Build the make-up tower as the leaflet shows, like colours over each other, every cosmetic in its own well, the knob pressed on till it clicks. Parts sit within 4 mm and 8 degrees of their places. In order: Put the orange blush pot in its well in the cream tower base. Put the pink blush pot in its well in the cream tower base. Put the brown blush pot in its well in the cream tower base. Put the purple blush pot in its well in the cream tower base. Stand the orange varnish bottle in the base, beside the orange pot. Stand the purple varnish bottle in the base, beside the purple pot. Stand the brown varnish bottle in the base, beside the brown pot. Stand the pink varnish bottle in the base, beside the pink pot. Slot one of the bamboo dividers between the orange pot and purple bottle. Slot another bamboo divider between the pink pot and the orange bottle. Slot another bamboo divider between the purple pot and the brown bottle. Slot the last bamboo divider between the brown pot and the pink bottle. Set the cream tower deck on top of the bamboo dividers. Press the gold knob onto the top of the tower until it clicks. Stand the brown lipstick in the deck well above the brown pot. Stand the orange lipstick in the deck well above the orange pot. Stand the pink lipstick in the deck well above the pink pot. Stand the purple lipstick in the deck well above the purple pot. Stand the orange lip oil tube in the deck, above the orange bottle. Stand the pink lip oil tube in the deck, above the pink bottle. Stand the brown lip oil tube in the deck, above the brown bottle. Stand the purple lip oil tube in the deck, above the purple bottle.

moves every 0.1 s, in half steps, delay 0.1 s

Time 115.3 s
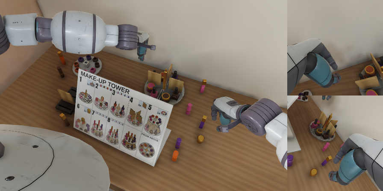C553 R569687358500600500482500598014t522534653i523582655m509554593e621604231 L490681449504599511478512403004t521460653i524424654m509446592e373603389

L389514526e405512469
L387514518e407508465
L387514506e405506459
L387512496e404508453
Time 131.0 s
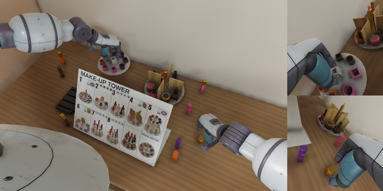C553 R559714356499600504483496598030t521523653i522593655m509555593e621615239 L463695457503600502412503452008t521464653i524424654m509445579e351608380

L596456461498540500500
L596452461500540498500
L596458459498540498500e563504526
L596456461498538498500
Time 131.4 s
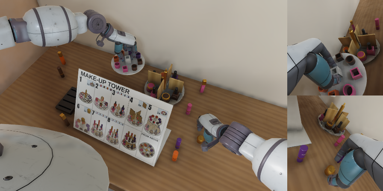C553 R559714356499600504483496598030t521523653i522593655m509555593e621615239 L485685447503600500402503482009t521464653i524424654m509444578e362609385

L598452461500538500500
L596458461500540500500e579502524
L594456462500540498500e583500523
L596460461498540498500e588502520
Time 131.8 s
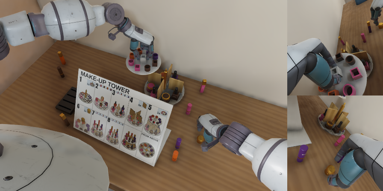C553 R559714356499600504483496598030t521523653i522593655m509555593e621615239 L504676439504600499401504510009t521464653i524424654m509444578e378609390

L594466462500538498500e592506517
L592484462500536500500e597512514
L583502466500534500500e592516509
L554526476500524500500t505472490e562522505
